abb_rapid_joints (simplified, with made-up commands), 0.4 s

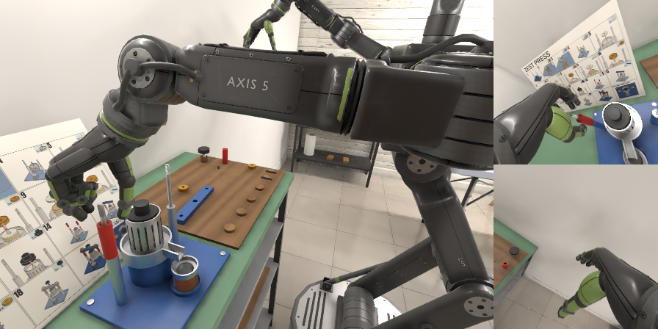R joints 119 43 -85 87 -96 89 -137, 547 -220 415, 0 0 -100, 100 0 0, 96, tips 15 -12 123, 21 106 124, 4 106 125, -13 107 122, -28 104 102. L joints 106 83 -104 80 80 -56 19, 496 593 195, 1 0 -100, -94 -34 -1, 40, tips 15 -19 124, 24 -75 126, 6 -75 126, -10 -40 66, -21 -39 60. Torso joints 455. Base. Camera 193 816 416, 32 -85 -41, -93 -37 4
T_ROB_R: MoveAbsJ [118.5,43.4,-85.1,86.7,-96.1,88.7,-136.9], v10, fine, tool0;
T_ROB_R: g_MoveTo 96.0;
T_ROB_R: Set_thumb [15.0,-12.0,123.1];
T_ROB_R: Set_index [21.1,105.6,124.2];
T_ROB_R: Set_middle [4.0,106.3,125.3];
T_ROB_R: Set_ring [-12.5,106.7,121.6];
T_ROB_R: Set_little [-28.1,104.4,102.2];
T_ROB_L: MoveAbsJ [106.3,83.1,-103.7,79.7,79.9,-56.5,19.3], v10, fine, tool0;
T_ROB_L: g_MoveTo 40.2;
T_ROB_L: Set_thumb [14.8,-19.5,124.5];
T_ROB_L: Set_index [23.9,-74.7,125.5];
T_ROB_L: Set_middle [6.3,-74.7,125.6];
T_ROB_L: Set_ring [-9.7,-40.4,66.3];
T_ROB_L: Set_little [-21.4,-38.9,59.6];
Set_torso [455.3];
Set_base [0.0,0.0,0.0];

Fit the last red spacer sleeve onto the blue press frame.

T_ROB_R: MoveAbsJ [118.6,43.3,-85.2,86.6,-96.0,88.7,-136.8], v10, fine, tool0;
T_ROB_L: MoveAbsJ [109.2,75.4,-108.5,84.6,78.4,-56.2,27.3], v300, fine, tool0;
T_ROB_L: g_MoveTo 42.2;
T_ROB_L: Set_thumb [14.9,-18.3,124.4];
T_ROB_L: Set_index [23.9,-75.5,125.5];
T_ROB_L: Set_middle [6.3,-75.6,125.5];
T_ROB_L: Set_ring [-9.7,-40.4,66.4];
T_ROB_L: Set_little [-21.2,-39.0,59.6];
